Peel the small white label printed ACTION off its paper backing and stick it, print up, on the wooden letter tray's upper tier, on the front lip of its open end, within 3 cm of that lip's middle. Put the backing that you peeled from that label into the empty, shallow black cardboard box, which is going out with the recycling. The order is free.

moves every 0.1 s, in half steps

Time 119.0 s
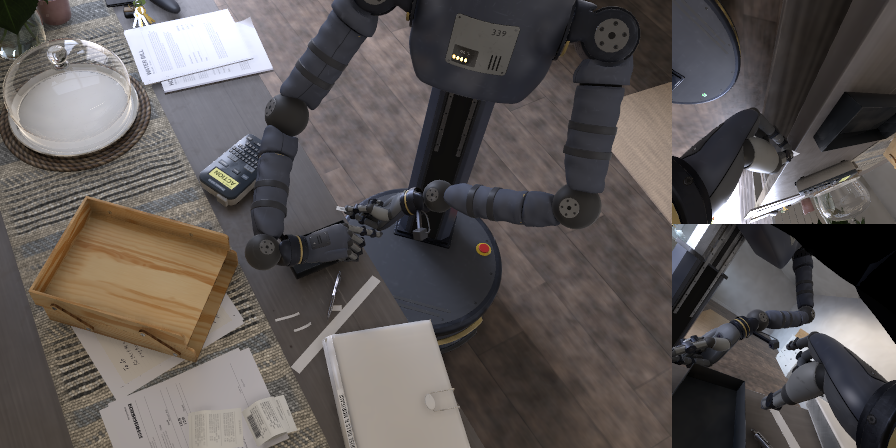C555 R532838463564575517573434519063t518497626i516606624m506542573r490539563l479538558e493798521 L532860503402500521500400500000t515459624i517449625m506454562r490458556l478458551e640796465

Rl500500501 Lt501488495i502512495
Rm500501501r500501501 Lt503488495r500499500
Rl500501501 Lt503490495i502511495
Rt500503501i500492502r500501502l500501501 L503500499t503489495i503512495
Rt500511501i500483502 L515494491501498498500t502488496
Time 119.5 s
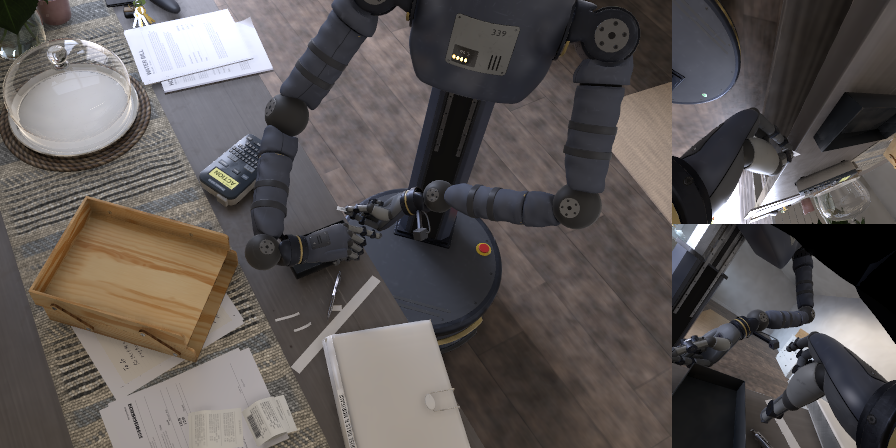C555 R532838463564575517573434519067t516490624i515600625m506543575r490540565l478539559e493798521 L532860503402501521499400500000t516460623i519450625m506454562r490457556l478458551e640796465

Ri500484501 L530490481501494498500t502489496i502511495
Rt499512500i500489500 L537490470505484498500t501488496i499512495
Rt499511500i500489500 L534494462509472495500i498513494
Rt500512500i500488500 L529496458510466493500
Rt500512500i500489500 L527498457510464493500t503487496i502513495
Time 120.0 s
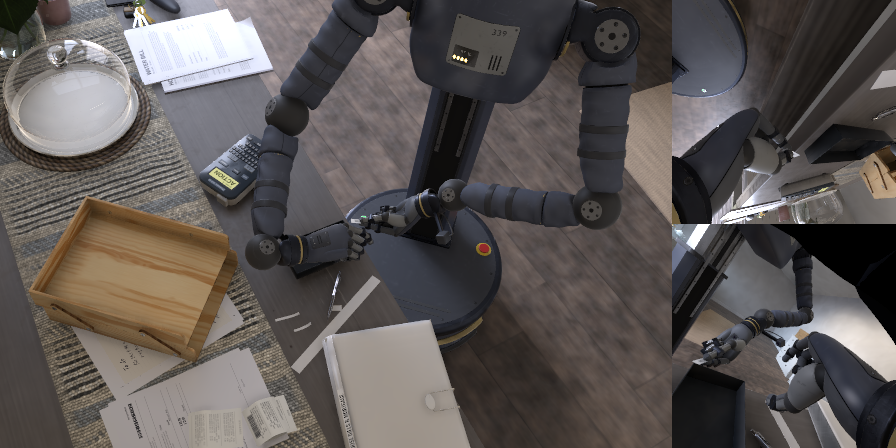C555 R533838463564575517573434519036t515510625i515578626m506543575r490540566l478539559e493798521 L541858493400504500496400494000t515459623i517450625m506454562r490457556l478458551e651796465

Rt500511500i500488500 L526498457510464493500e537514521
Rt500510500i500487500 L525496458510466493500e533512519
Rt500509500i500488500 L525496458510466493500
Rt500510500i500493500 L525498458510466493500
Rt500511500 L521502457507474494500
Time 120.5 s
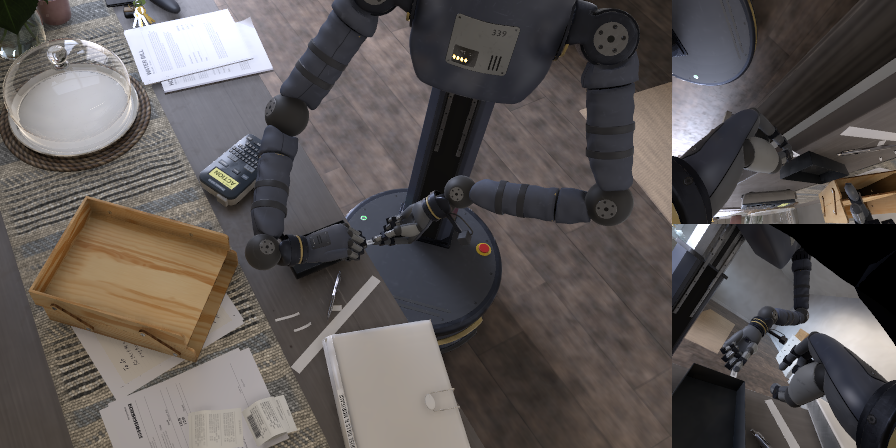C555 R533838463564575517573434519012t515525625i515562626m506543575r490540566l478539559e493798521 L548858480405512470493402483000t515459624i517449625m506455562r490457556l478458551e659798469

Rt500503499i500495498 L517504455504482495500
Rt501511496i502486495m500500497r500501498l501500499 L511504459503490499500
Rt500502500i500499500m500500499r500501500l501500500 L507504470
Rt501508499i501495499m500500499r500500499l500500499 L503504484
Rt501514495i502489495m500500497r500500497l500500498 L502502495
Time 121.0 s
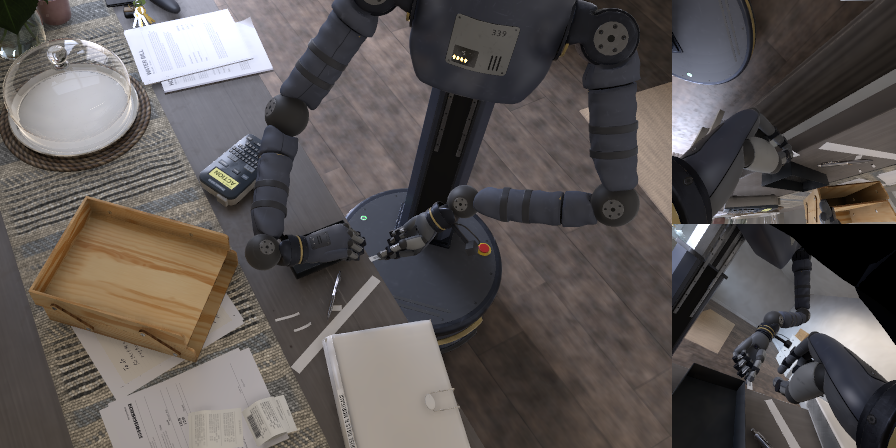C555 R532838463564575517573434519000t516536623i517553623m506544573r490540565l479539558e493798521 L550859472407514465493402481000t515459624i517449625m506455562r490457556l478458551e661796468

Rt500499501i499506501m500500501r500500501l500500501
hold
hold
L500500500
hold
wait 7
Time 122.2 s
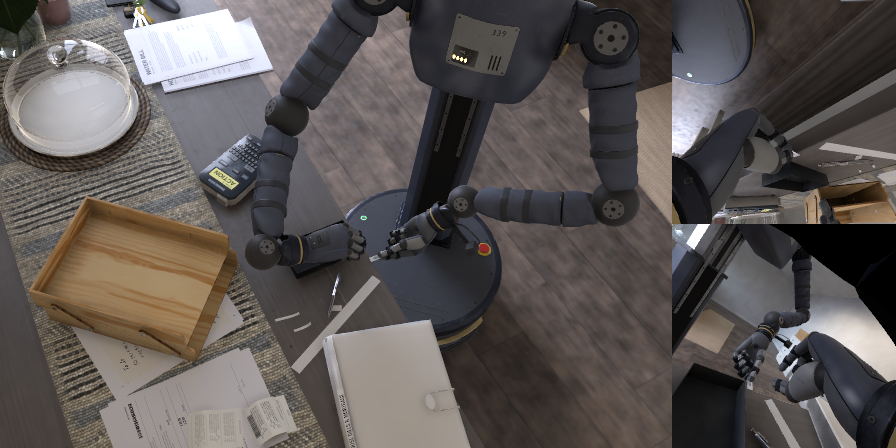C555 R532838463564575517573434519004t515533624i516560625m506544574r490540566l479539560e493798521 L550859472407514465493402481000t515459624i517449625m506455562r490457556l478458551e661796468

L499500502508498497500
L499502502515496496500
hold
L500504500504500500500
Lt504488496i503514494
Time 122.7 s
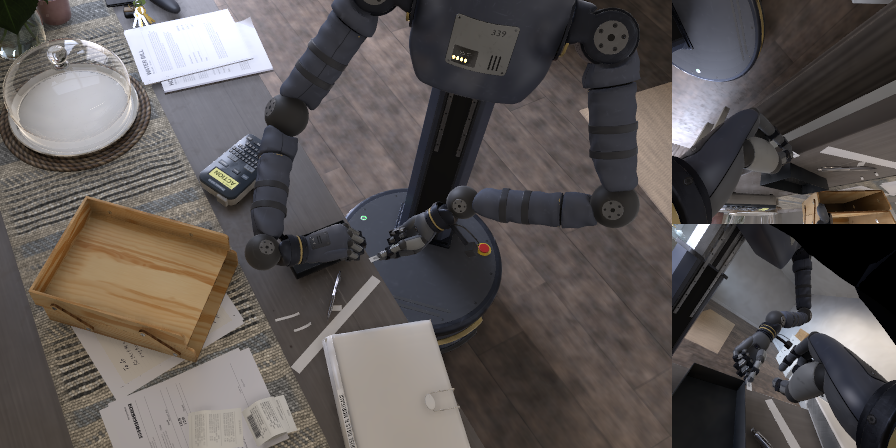C555 R532838463564575517573434519004t515533624i516560625m506544574r490540566l479539560e493798521 L550859472408518464491404474000t515459624i517449625m506455562r490457556l478458551e660795466

L500502500
hold
hold
Li498514494
hold
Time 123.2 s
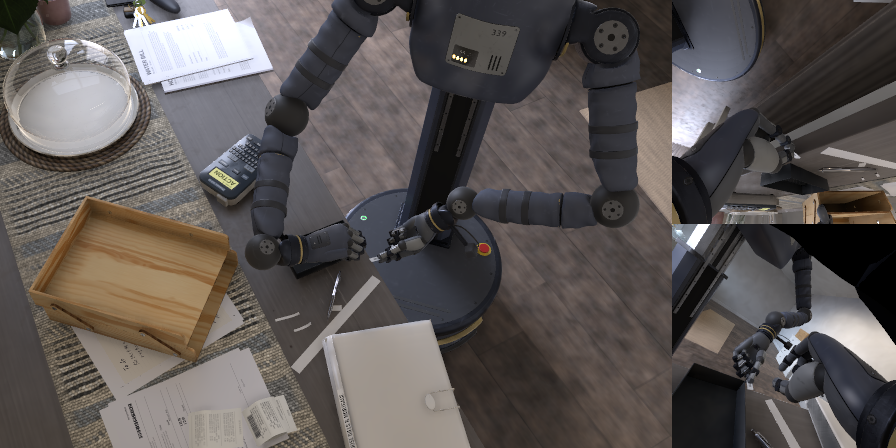C555 R532838463564575517573434519004t515533624i516560625m506544574r490540566l479539560e493798521 L550860472408518465492404474000t517459624i524452625m506454562r490457556l478458551e660795466

L498494499i496514493
L495482498t502489496i494506497
L487470494i497507497
L479466489
L470470485i501509496
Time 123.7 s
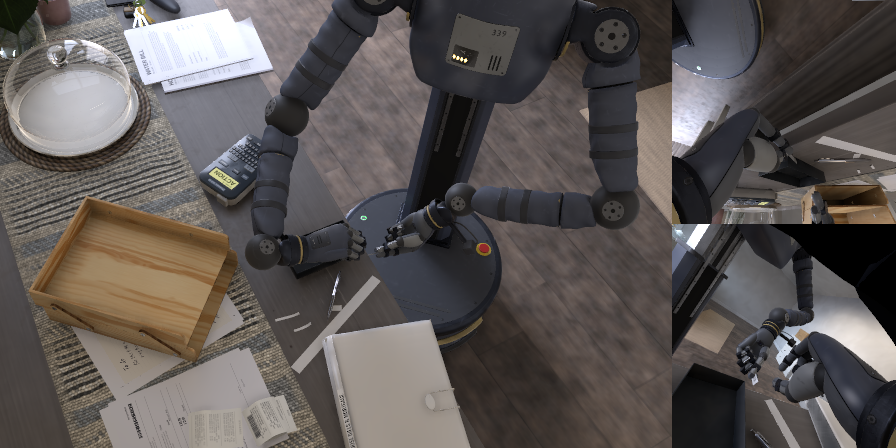C555 R533838463564575517573434519004t515533624i516560625m506544574r490540566l479539560e493798521 L547854471408518465491404474000t508454622i518455624m506454562r490457556l478458551e658793463

L464478482t507498501i499500500m500501502r500501501l501501502
L471486485i499500500m500501504r500501503l501501503
Lt507500501i499498501m500501506r500501504l501501504
Lt507502502i499495502m500501506r500501505l500501504
Lm500501506r500501505l500501504
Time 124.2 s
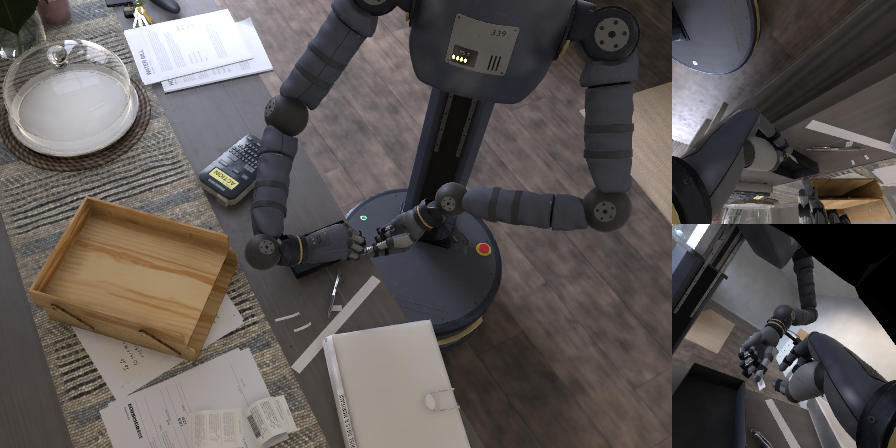C555 R532838463564575517573434519004t515533624i516560625m506544574r490540566l479539560e493798521 L542851468408518465491404474000t508456623i518453624m506456569r490458561l479460555e653791461

hold
Lt507484494i503517493m500500499r500500499l501500500
Lt503483494i503519492m500500497r500500497l501499498
Lm500500497
Lm500500497r500500497l500500498
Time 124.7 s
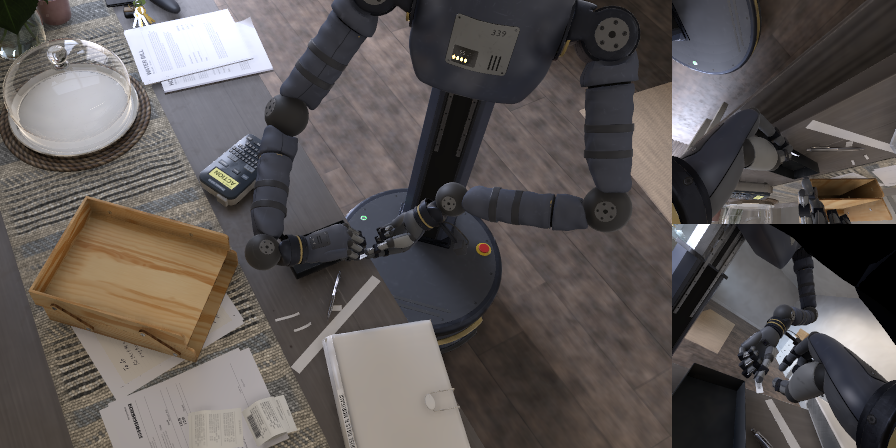C555 R532838463564575517573434519004t515533624i516560625m506544574r490540566l479539560e493798521 L542851468408518465491404474000t510457624i518452625m506457569r490459561l479460556e653791461

Li501514494m500500497l500500498
Lt508492497i500504498m500500497r500499497l500500498
Lt507506503i498488505m500500499r500499500l500500499
Lm500501502r500500503l500501502
Li498489504m500501504r500501505l501501504
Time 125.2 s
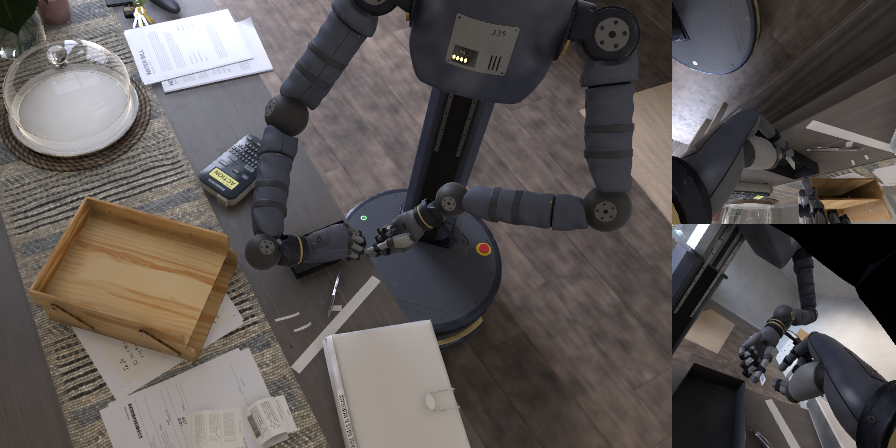C555 R532838463564575517573434519004t515533624i516560625m506544574r490540566l479539560e493798521 L542851468408518465491404474000t508450622i519460622m506456567r490458559l478460553e653791461

Lm500501505r500501505l501501504
hold
hold
R495496502510508498500 Lm500500503r500500501l500500502
R488490501519518495500
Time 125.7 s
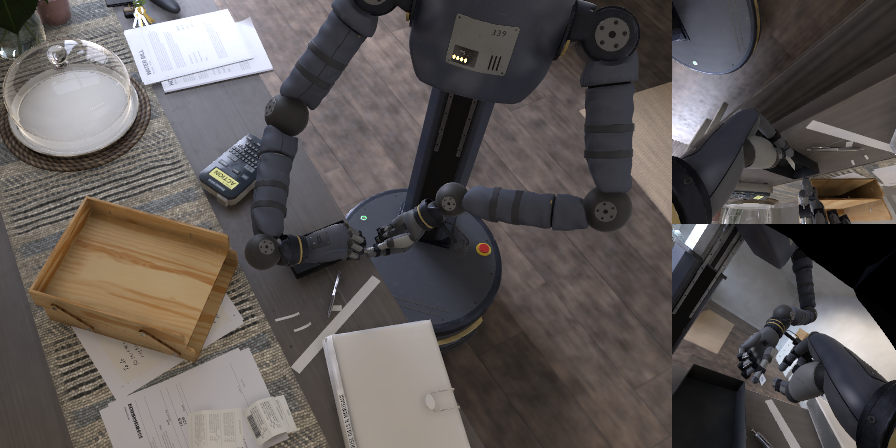C555 R532838463564575517573433515004t515533624i516560625m506544574r490540566l479539560e492798521 L542851468408518465491404474000t508451622i519459622m506457572r490459565l479461558e653791461

R483488504527526492500 L498498499500504500500
R481486503530530491500 L495494496500508500500
R481486505534532491500 L494490493499510502500
R481486505537534490500 L496490494499512502500
R481486505541538487500 L496490494499514502500
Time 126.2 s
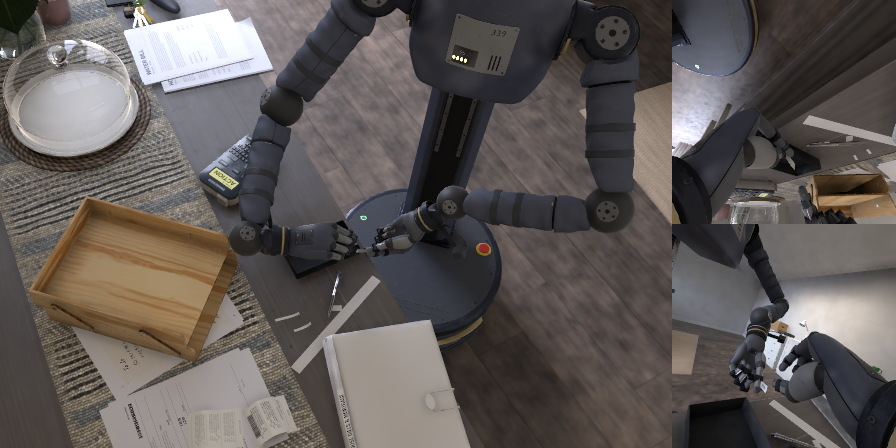C555 R528834464573565519568429480004t515533624i516560625m506544574r490540566l479539560e489800530 L541850468406517470491404474000t508451622i519459622m506457573r490459565l479461560e652787457

R481486505542540488500 L495488491499514502500
R484490506544540489500 L495488491499514502500
R487494505545540487500 L493486490499516502500
R489498504545542487500 L493486490498518504500
R493500506545542487500e500502574 L493486490498518504500
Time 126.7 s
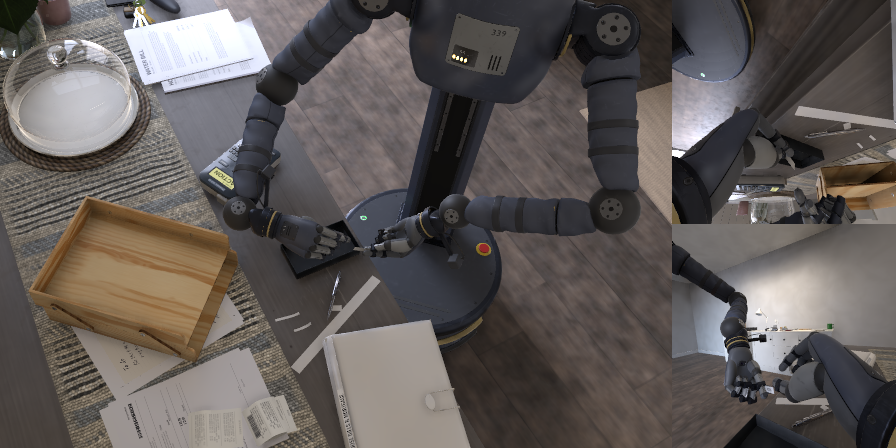C555 R524831464587548511540444428004t515533624i516560625m506544574r490540566l479539560e486801548 L539846466402515485489403477000t508451622i519459622m506457573r490459565l479461560e650778451

R498502505544542489500e501500572 L492486492499516502500
R498506504544540489500 L492486492499516502500
R501508503542538488500 L493488490499516502500
R503510503540538489500 L495488491499516502500
R505510502534534491500 L495488491499514502500
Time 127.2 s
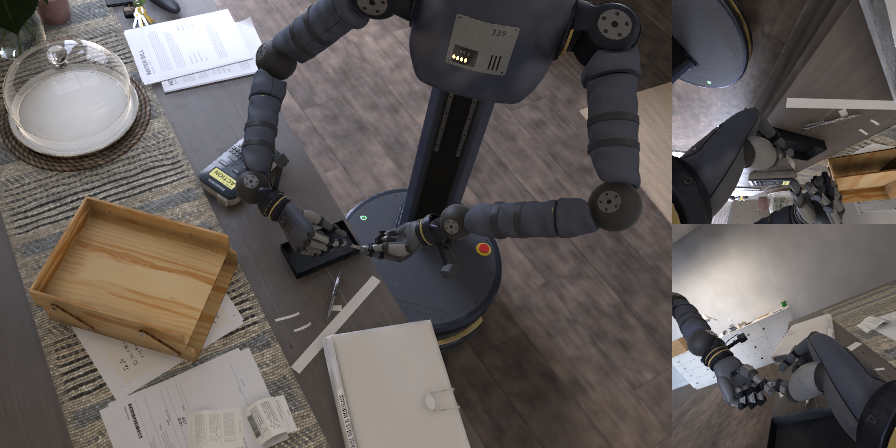C555 R524832465592538497508473404004t515533624i516560625m506544574r490540566l479539560e485798565 L538843464401513498488403479000t508451622i519459622m506457573r490459565l479461560e644767445

R505508502532530492500 L495490491499512502500
R505508502529526493500 L496492494499510502500
R504508502525522493500 L495492496499508502500
R502504501512514497500 L497494497500506500500
hold
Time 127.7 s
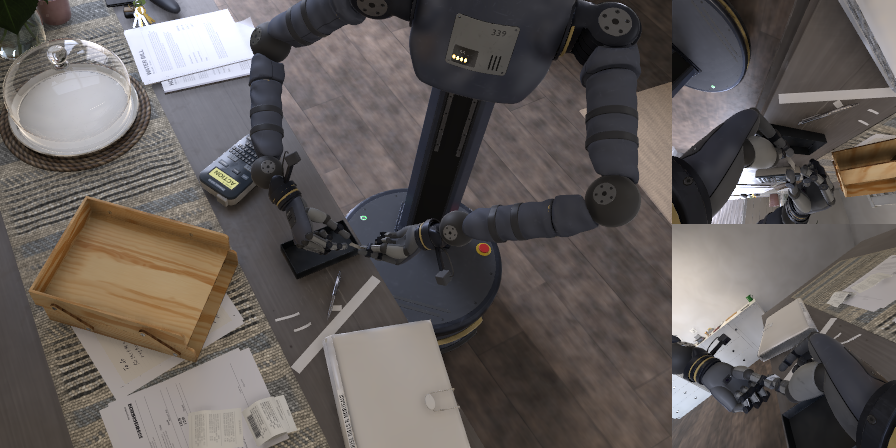C555 R525834465592534483482500402004t515533624i516560625m506544574r490540566l479539560e482794572 L536840463401511508488403481000t508451622i519459622m506457573r490459565l479461560e640760442

R500500500500500500500
hold
R503500499
R508502497
R514506497
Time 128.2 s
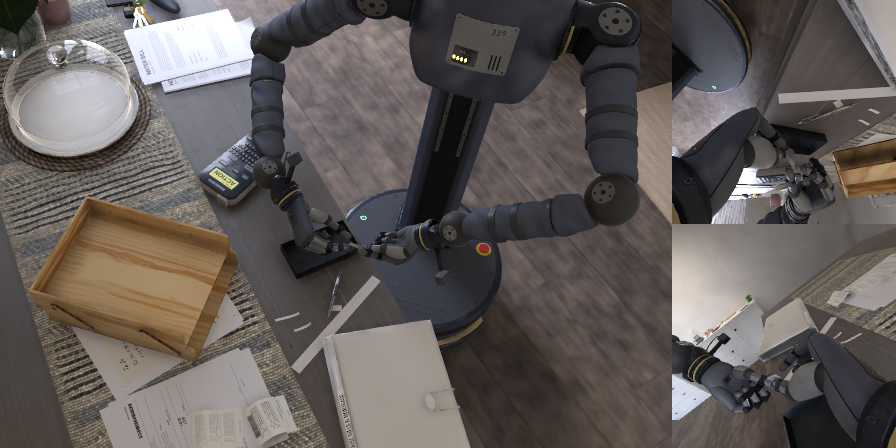C555 R525834465592534483482500402004t515533624i516560625m506544574r490540566l479539560e482794572 L536840463401511508487403481000t508451622i519459622m506457573r490459565l479461560e640760442

R517508496e512512497
R518508495
R515506496
R510504498
R504502500
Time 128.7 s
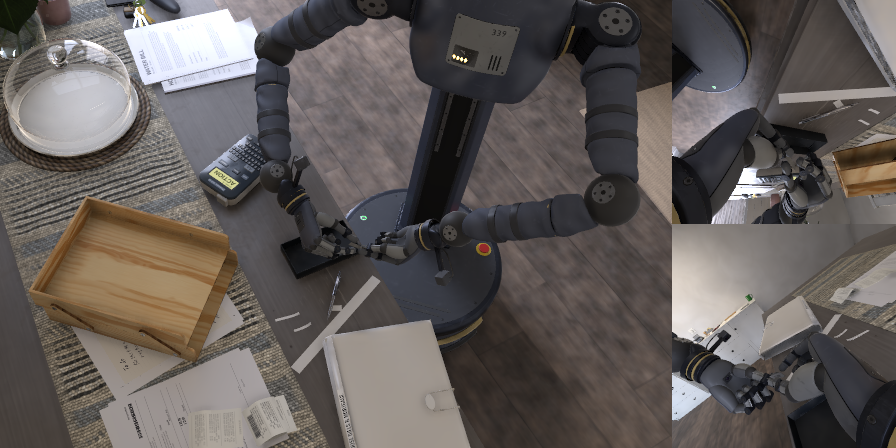C555 R529836464592534483482500402004t515533624i516560625m506544574r490540566l479539560e484796571 L536840463401511508487403481000t508451622i519459622m506457573r490459565l479461560e640760442

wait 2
Rt499505500i500497500
hold
Rt500505500i501496500
Rt500505500i500496500
Rt500504500
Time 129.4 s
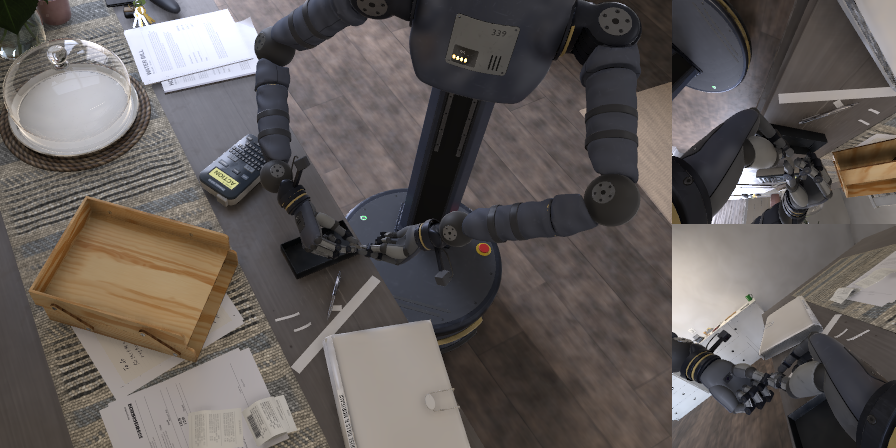C555 R529836464592534483482500402000t515538624i516557625m506544574r490540566l479539560e484796571 L536840463401511508487403481000t508451622i519459622m506457573r490459565l479461560e640760442

Rt500504500i500496500
Rt500501500i500496500
Rt500502499i500498500
Rt501507498i501496498m500500499r500500499l500500499
Rt501512496i501493496m500500497r500500497l501500497
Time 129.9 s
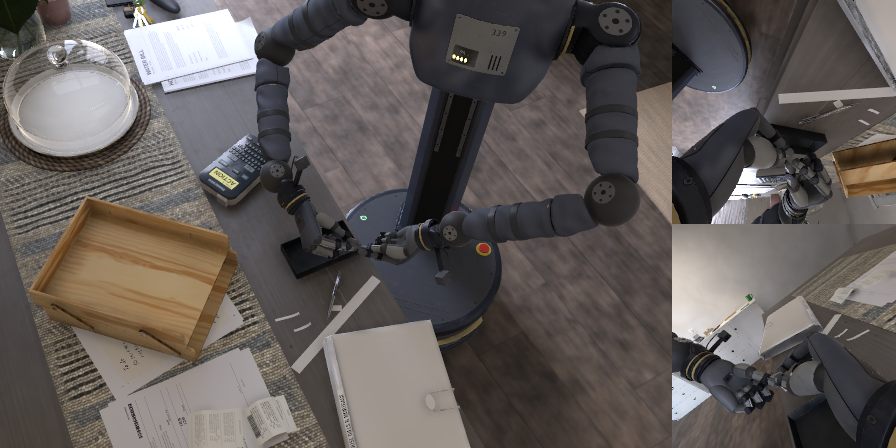C555 R529836464592534483482500402000t515540625i516553626m506544574r490540566l479539560e484796571 L536840463401511508487403481000t508451622i519459622m506457573r490459565l479461560e640760442

hold
R500500500t501509497i502492497m500500497r500500497l501501497
Rm500500497r500500497l501500497
Rm500500497r500500497l500500498
Rm500500497r500500497l500500498
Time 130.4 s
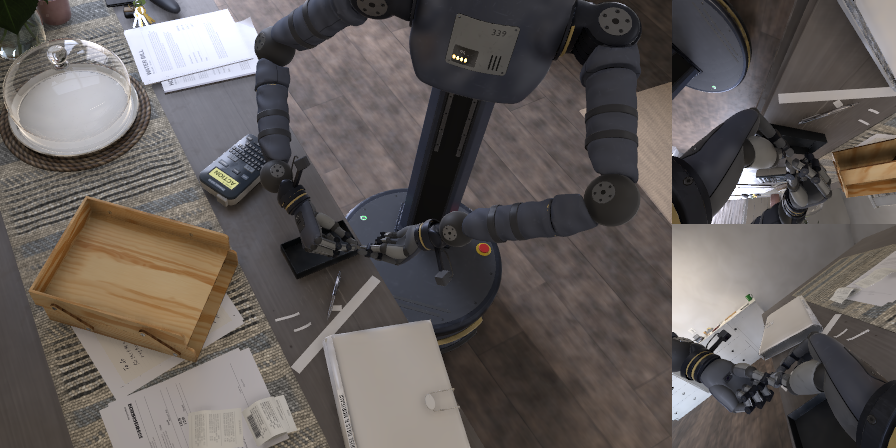C555 R529836464592534483482500402000t515543624i517554625m506544569r490540561l479539555e484796571 L536840463401511508487403481000t508451622i519459622m506457573r490459565l479461560e640760442

hold
Rm500500497r500501497l500501498
hold
Ri500493497m500500497l500501498
Rt501507498i500493498m500501498r499501499l500501499
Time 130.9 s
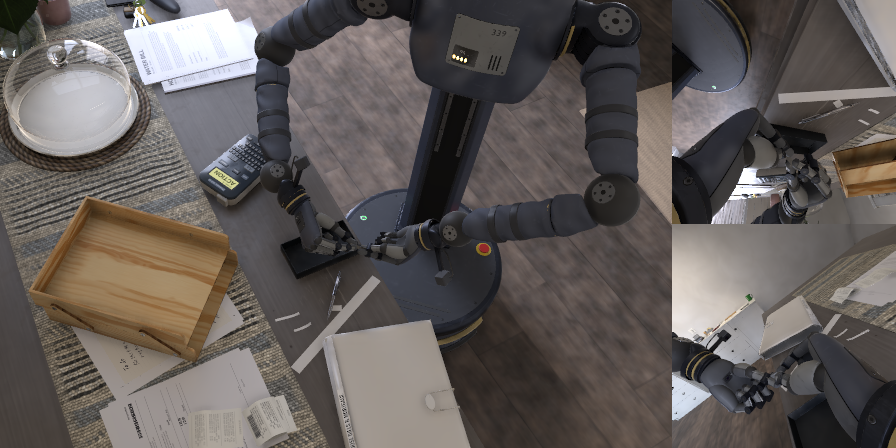C555 R529836464592534483482500402000t515543624i517553625m506544565r491541557l479540552e484796571 L536840463401511508487403481000t508451622i519459622m506457573r490459565l479461560e640760442

Ri500494498
Rr499501500
Rr500501500
Rt501507498m500500501
Rl500500501 Lr500500501
Rr500500501 Lt507507503i498489504
Rt501506498 Lt507512503i497485504
Lt507517503i497482504
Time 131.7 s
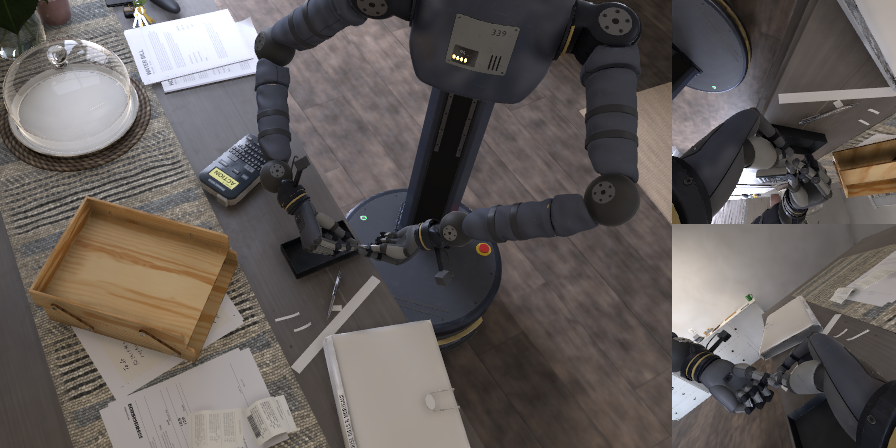C555 R529836464592534483482500402000t515542625i516554625m506545564r490542558l478541552e484796571 L536840463401511508487403481000t507452622i518458622m506457574r490460566l479461560e640760442

Lt507518503i497479504
Lt509516502i497480502
Lt505510500i499493500
Lt505509500
Li500501500
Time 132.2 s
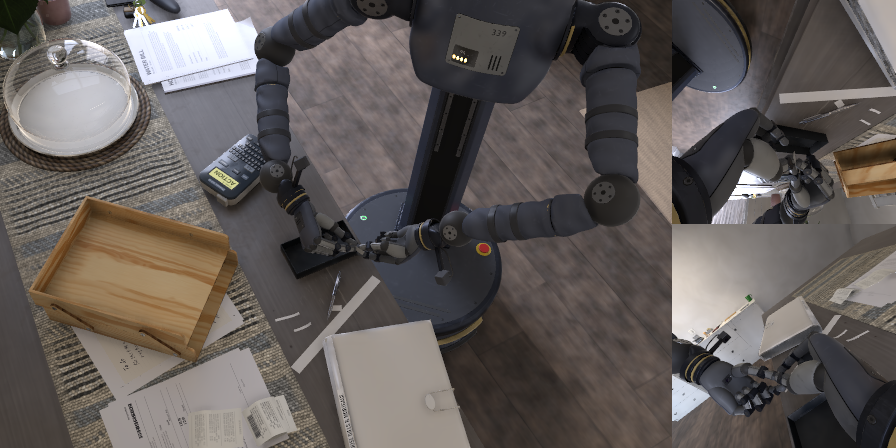C555 R529836463592534482482500402000t516543624i516555625m506545564r490542558l478541552e484796571 L536840463401511509487403481007t514469623i515436625m506457574r490460566l479461560e640760442

L501500498t504507501
hold
L500498500t504505502
Lt504503502
L498498499
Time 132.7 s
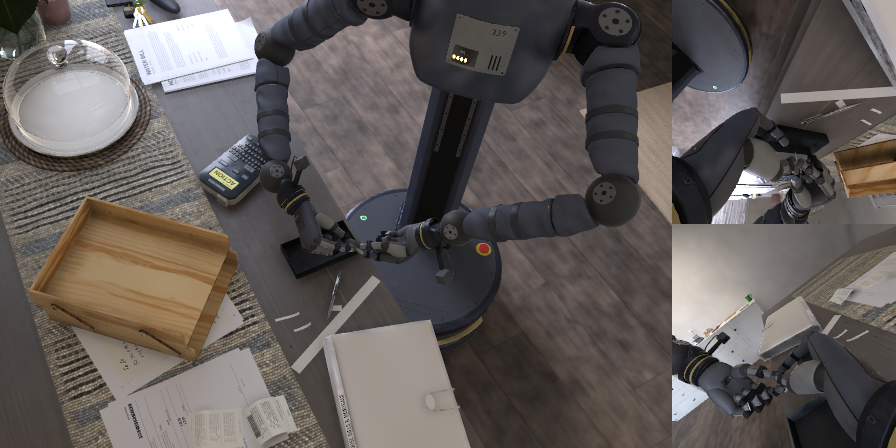C555 R529836463592534482481500402000t516543624i516555625m506545564r490542558l478541552e484796571 L537840464401511509487403481010t516472624i515437625m506457574r490460566l479461560e640760442

L498498499t503502501
L499498502t502501501
Rt499505498m500500501
Lt502501500
L498500499t501500500
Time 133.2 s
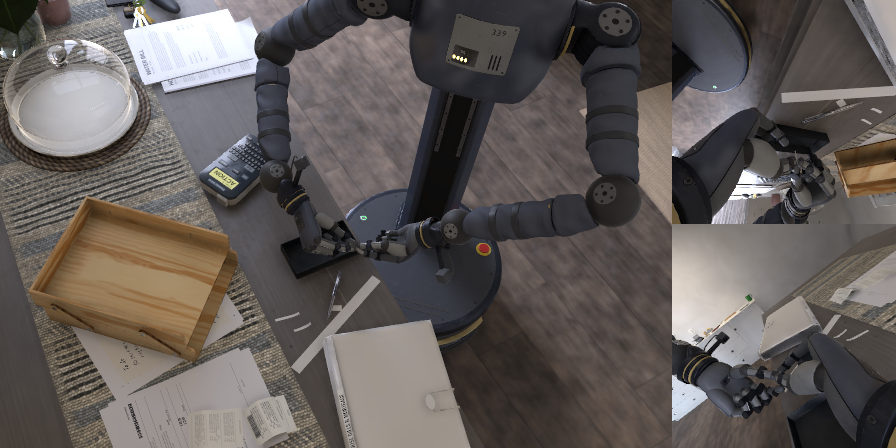C555 R529836464592534483482500402000t515542624i516555625m506545565r490542558l478541552e484796571 L537840464401511508487403481009t516471625i515437625m506457574r490460566l479461560e640760442

hold
Lt501500500
Lt501500500
hold
Lt501500500
hold
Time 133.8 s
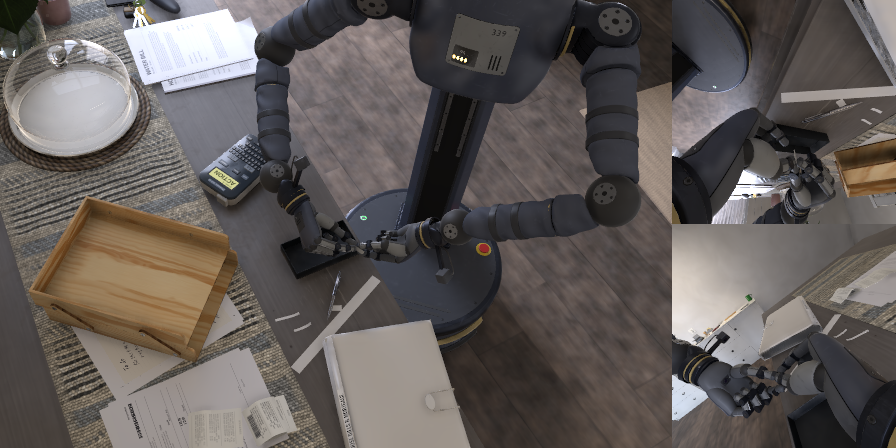C555 R529836464592534483482500402000t515542624i516554625m506545565r490542558l478541552e484796571 L537840464401511508487403481008t515470625i515437625m506457574r490460566l479461560e640761443

Lt501500500
hold
Lt502499500
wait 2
L505502502
L512502503
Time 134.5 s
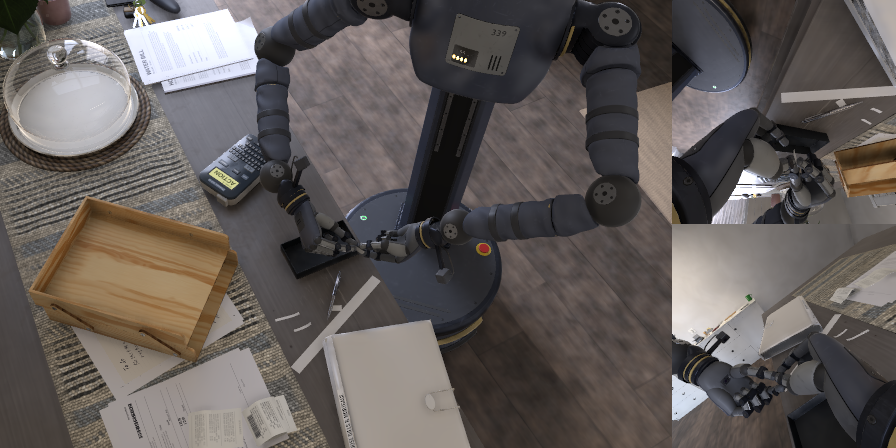C555 R529836464592534483482500402000t515542624i516554625m506545565r490542558l478541552e484796571 L537840464401511508487403481007t515469624i515437625m506457574r490460566l479461560e641761443

L519504502t501500500
R499500502499500502500 L523502503503496499500
R491498505495500507500 L523498508513484495500
R485494509490500513500 L518492510526468492500t499500500
R481492514486498518500 L510484513534456487500e536532513
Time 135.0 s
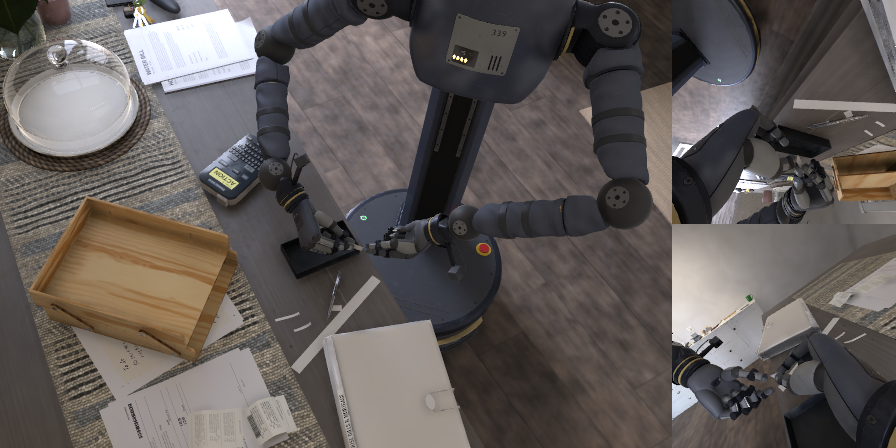C555 R528836464591537482482497402000t515542624i516554625m506545565r490542558l478541552e484795572 L542841465401513501487404474007t516469624i515437625m506457574r490460566l479461560e648763443

R478492516484498521500 L503478512540448485500
R474492519481498522500 L497476512546440485500
R471492520479498523500 L493476512548434486500
R470494519477498527500 L485478513549428487500
R469496521476498529500 L478480515552424490500
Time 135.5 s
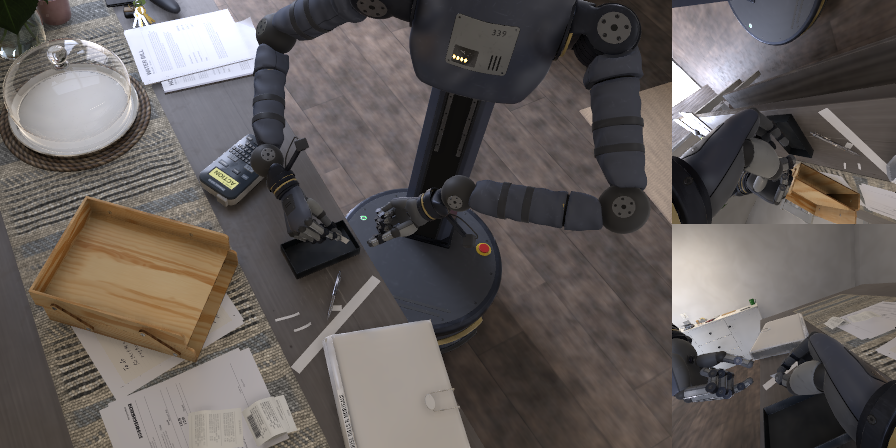C555 R520834469581553475487474404000t515542624i516554625m506545565r490542558l478541552e485793580 L542835466419538455504428431007t515469624i515437625m506457574r490460566l479461560e652777450

R468498523476498529500 L476486516553420493500
R467500525476498529500t501506498e526504531 L475490513555416494500
R467502525476496531500e531508529 L471494511556412496500
R467506525476496531500 L469496511555410498500
R466512522476498531500 L467498510554410502500
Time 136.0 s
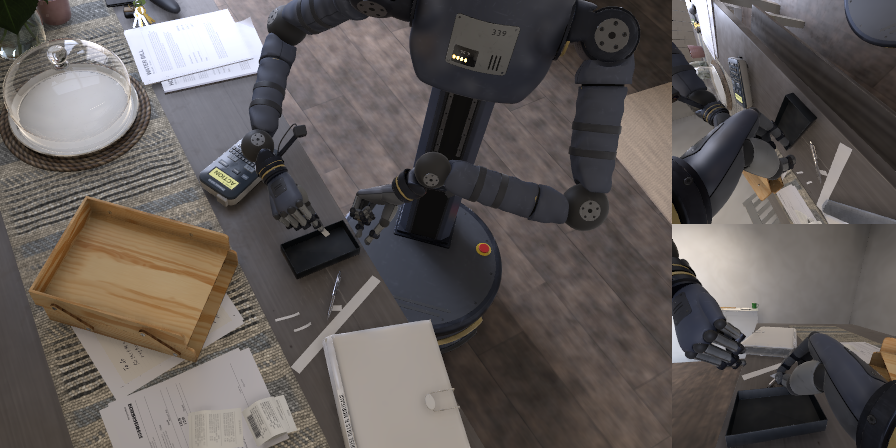C555 R512835475566566464499454411000t515542624i516554625m506545565r490542558l478541553e492794588 L537834469461567437555462426007t515469624i515437625m506457574r490460566l479461560e641795465

R468514523476498531500 L463498510552410505500
R468516523476498529500 L463502510551410507500
R470518524476498529500 L463504510549412508500
R471520522477496527500 L468510508545418511500e458522551
R473520521478496525500 L472516505540422513500e473502517
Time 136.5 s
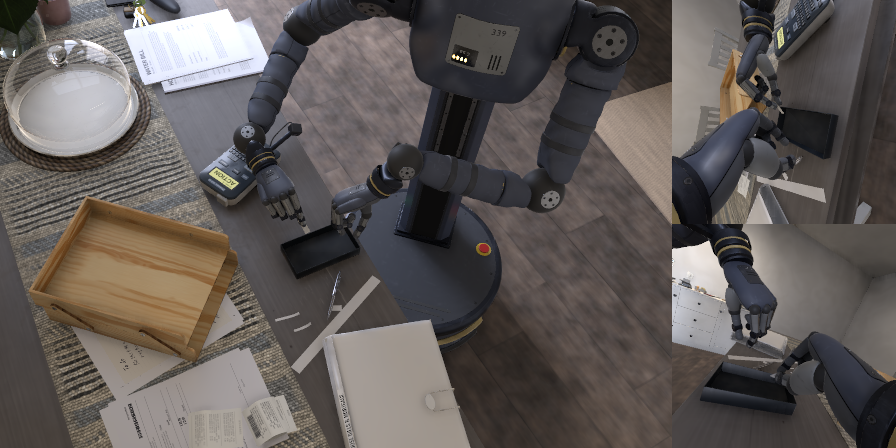C555 R501840481546572449517436425000t515542624i516554625m506545565r490542558l478541552e501798591 L528836472503594467599493488007t515469624i515437625m506457574r490460566l479461560e627806482

R475518517481498524500 L478524501537428514500e487494494
R478518516483498523500 L485528500533434514500e495494491
R480518515485498520500 L494538499529440513500e502498495
R484514512487500514500 L498544499523450512500e508500497
R490508507494500508500 L501548498514472508500e507498494
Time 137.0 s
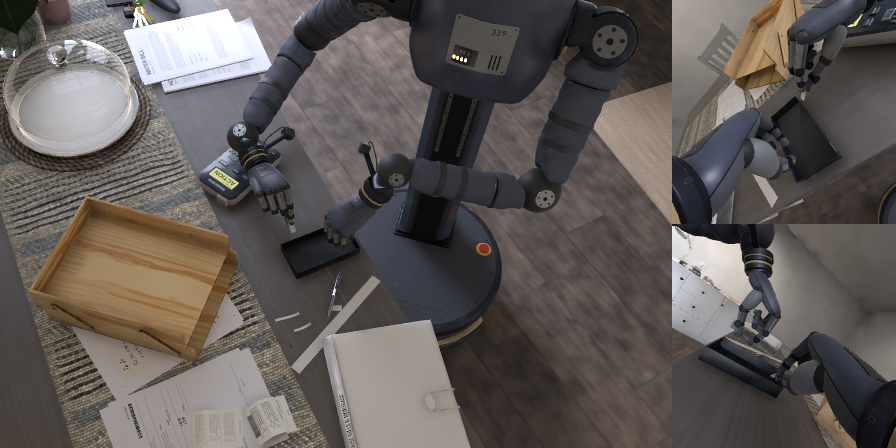C555 R495844485533571438531429436000t515542624i516554625m506545565r490542558l478541553e507801591 L525845474501600498590500544007t515469624i515437625m506457574r490460566l479461560e626805481

R497502501498500504500 L500546500505490502500e505500498
L500538500e501502503
L500526500
L500512500
hold
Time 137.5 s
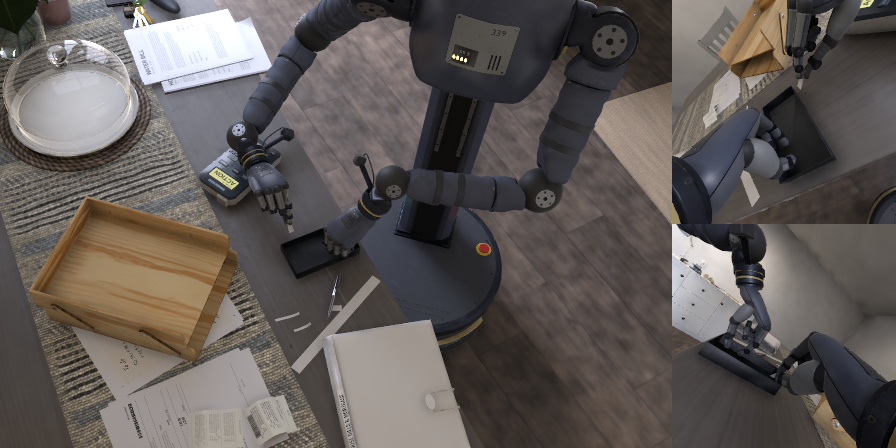C555 R494845485532571437532429437000t515542624i516554625m506545565r490542558l478541553e507801591 L525854474501600500588499548007t515469624i515437625m506457574r490460566l479461560e627805481

R500500500
hold
L500500500
L500504500
L500510500
L500512500
L502514501
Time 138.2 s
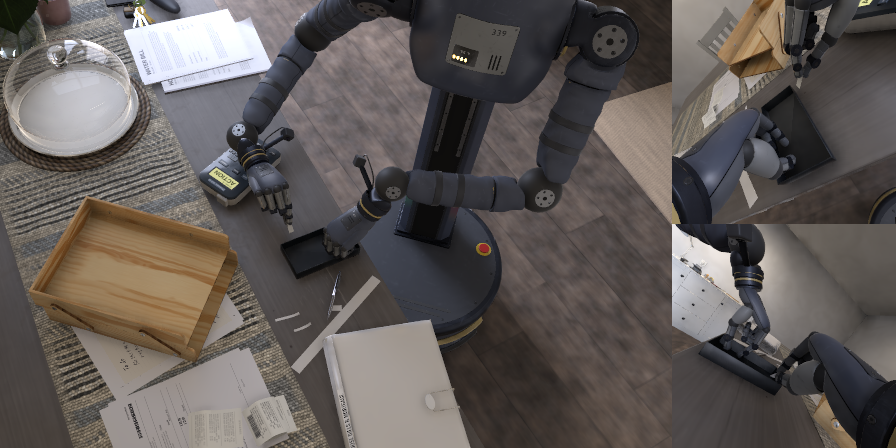C555 R494845485532571437532429437000t515542624i516554625m506545565r490542558l478541553e507801591 L524855473500600500588500548007t515469624i515438625m506457574r490460566l479461560e626805482

L502514501
hold
hold
R500506496501504494500
R501510492501510487500 Li500499501
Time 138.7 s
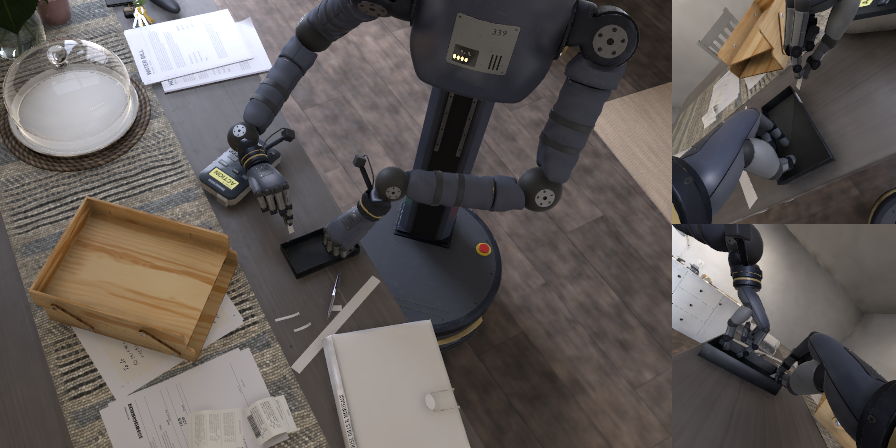C555 R495845485533570437529429436000t515542624i516554625m506545565r490542558l478541552e507801591 L524855474500600500588500548007t515469624i515438625m506457574r490460566l479461560e626805482

R501510492502512486500
R501510492503512488500
R501510492501510492500
R502508495501506494500
R501506494
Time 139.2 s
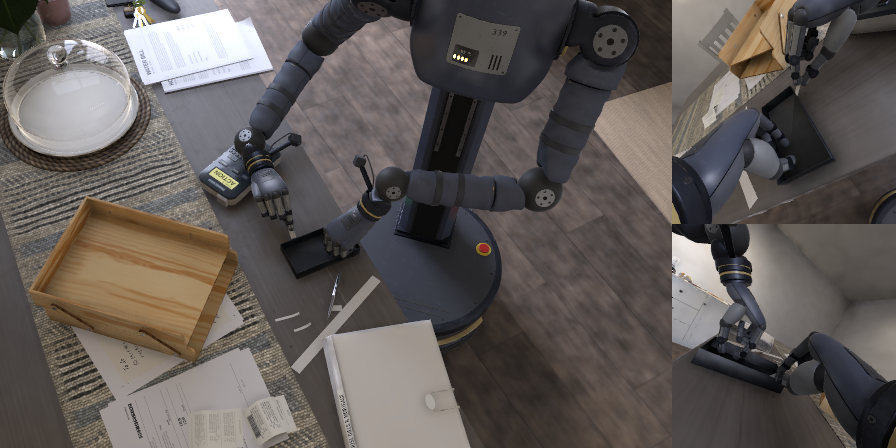C555 R496847483534568435517428433000t515542624i516554625m506545565r490542558l478541553e511803590 L524855474499600500588501548007t515470624i515439625m506457574r490460566l479461560e626805482

R501504494 Li499497501
R500504496
R500504496
hold
R501504498 Lt500499500
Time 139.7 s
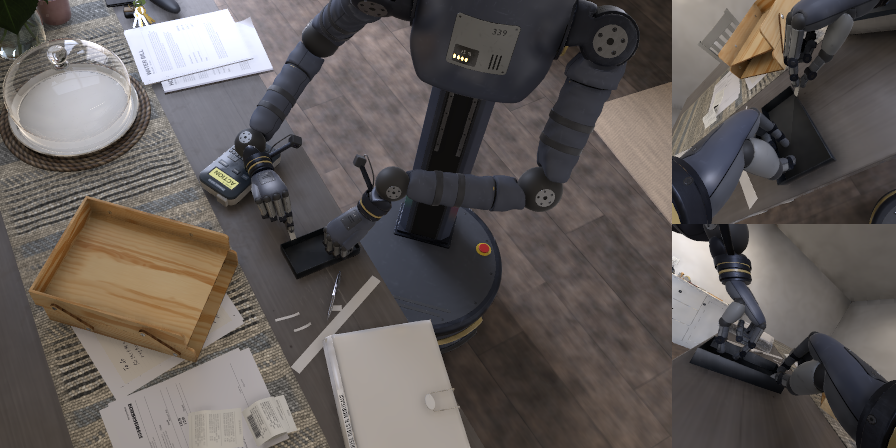C555 R496848482534568435517427433000t515542624i516554625m506545565r490542558l478541552e511804589 L524855474499600500588501548007t515469624i515439626m506457574r490460566l479461560e627805482

Li499496500
L504516502501500498500
Rt502505498
L503514499t501499500i500496500
hold
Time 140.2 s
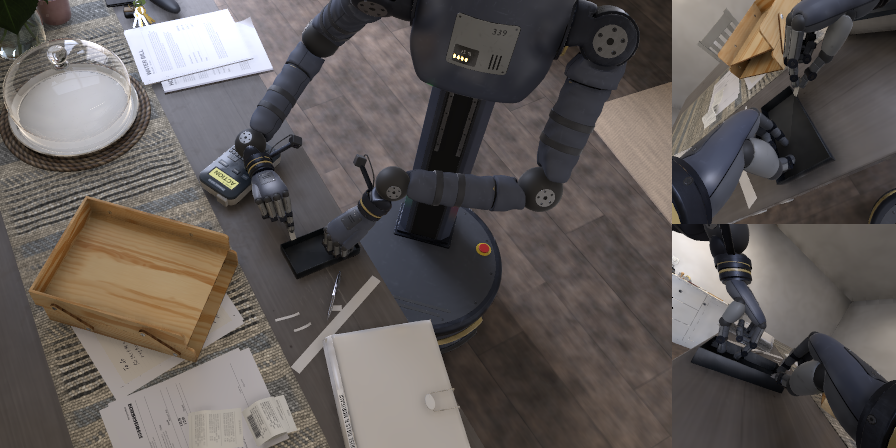C555 R496848482534568435517427433000t515542624i516553625m506545565r490542558l478541553e511804589 L524855474499600500588500548007t514468624i515436625m506457574r490460566l479461560e627805482

R500504496 Li500498501
Lt501499500
R500504496 Lt501494499i500505499m500500499r500500499l500500499
R500504496 Lt502489497i501510497m500500497r500500497l501500497
Lt502490497i501509497
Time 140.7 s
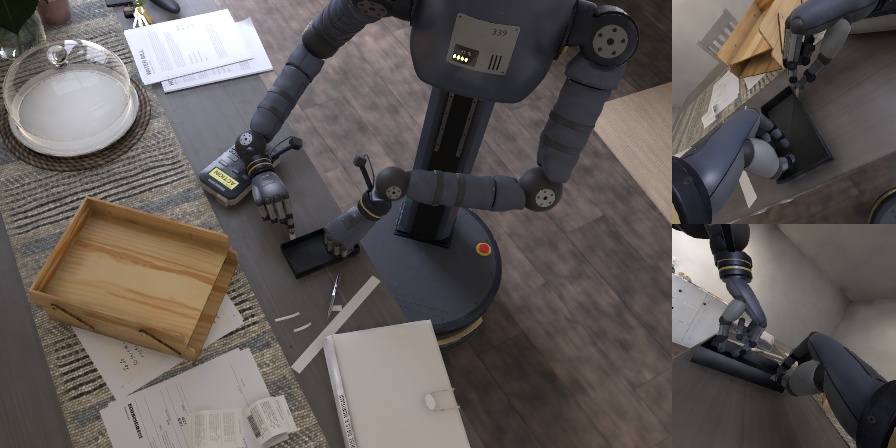C555 R496849482534568435517428433000t515542624i516553625m506545565r490542558l478541553e511804589 L524855474500600500588500548000t515465623i516443623m507457572r490460564l479461558e627805482

Lt501502500i499496501m500500502r500500501l500500501
Lm500500502l500500502
Lt500510503i499492503m500500502
L503512499t500510503i499492503
Lt500510503i499492503
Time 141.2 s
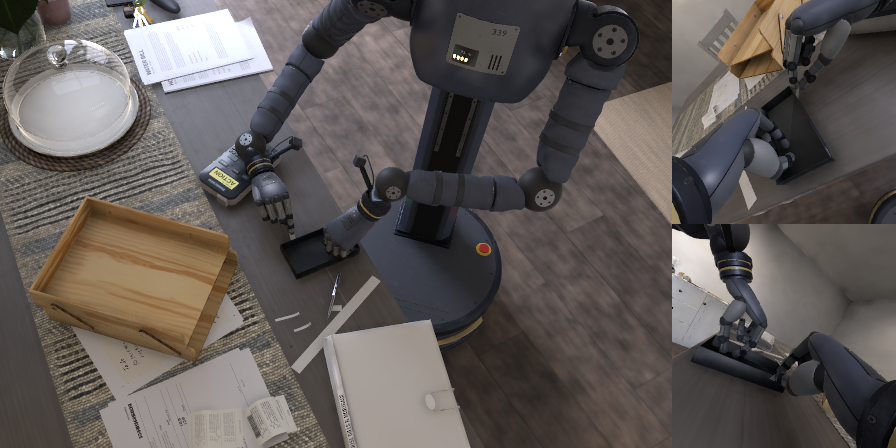C555 R496849482534568435517428433000t515542624i516553625m506545565r490542558l478541552e511804588 L524855474499600500588501548001t515466623i516441624m507457574r490460566l479461559e626805482

R500500500 Lt500509502i499492502
R497496503 Lt499509502i498492502
R496492505 Li498492501
R496492505 Lt500507501
R497496503 Li499493501
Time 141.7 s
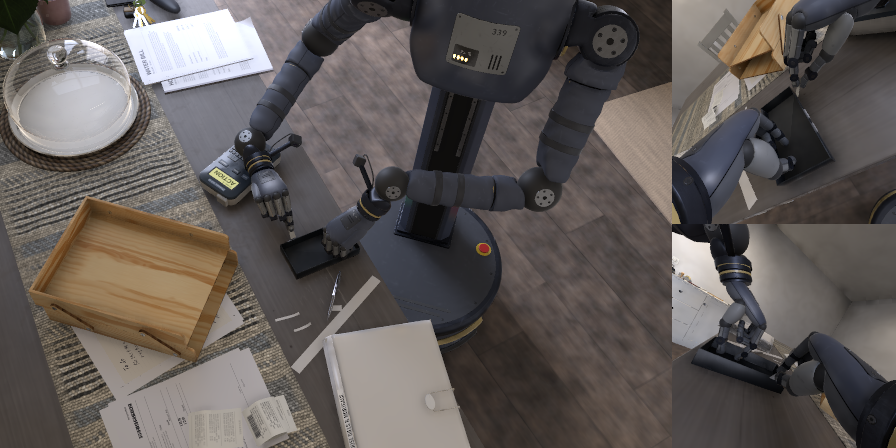C555 R496847483534568435517428433000t515542624i516553625m506545565r490542558l478541553e511803590 L524855474499600500588501548010t514471625i515436626m507457574r490460566l479461559e626805482

R497498501
Lt501503501i499496501
Li499498500
Lt501500500
Lt501499500i500500499
Li500501500
R497502497 L505516498t501498500i500502500
Lt501497500i500503500
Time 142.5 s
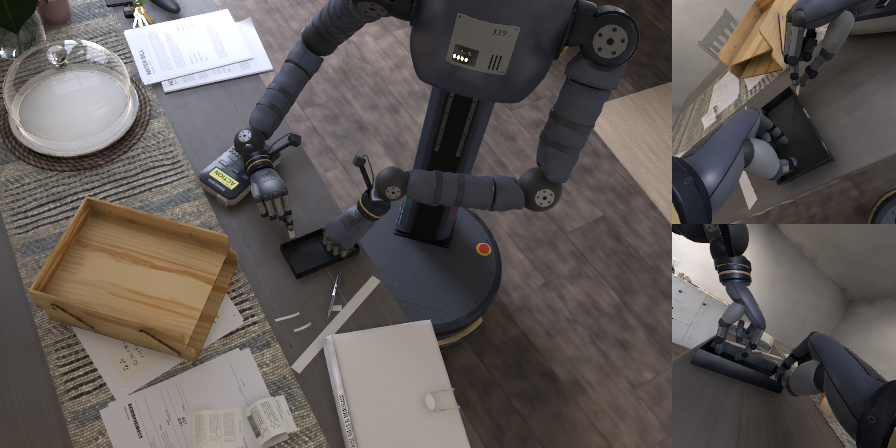C555 R495847483534568435517428433000t515542624i516553625m506545565r490542558l478541553e511803590 L524855474499600500588500548013t515473625i515434626m507457574r490460566l479461559e626805482

Lt501497499i500504499
Lt501496499
Lt501495499i500505499
hold
R498502499494498499500 Lt501494499i500504500
R500502500488498497500
R500502500488498497500 L504514500t501494499
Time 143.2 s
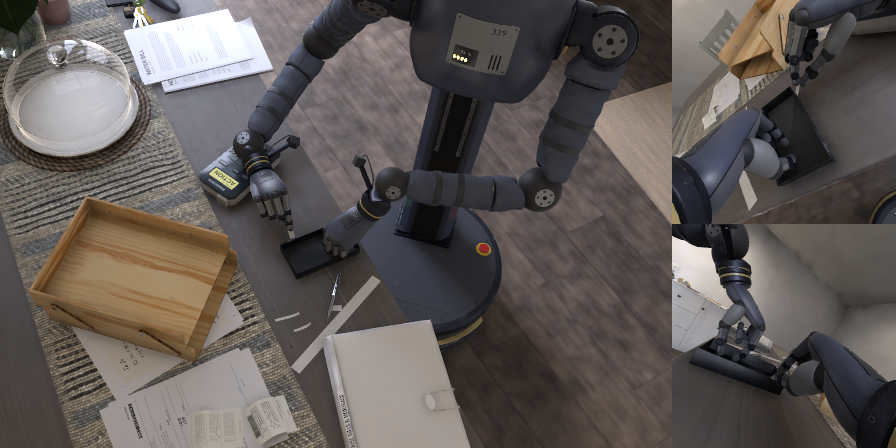C555 R495847483535565432517425437000t515542624i516553625m506545565r490542558l478541553e512804588 L524855474499600500588501548006t516468624i515438626m507457574r490460566l479461559e626805482

R500502500490498498500 L506514501t500498500
Lt499501500i500502499
R500502500497500501500 L506516501t499503500
hold
L506516501
Lt499502501
Lt499503501i500501500
R500500500
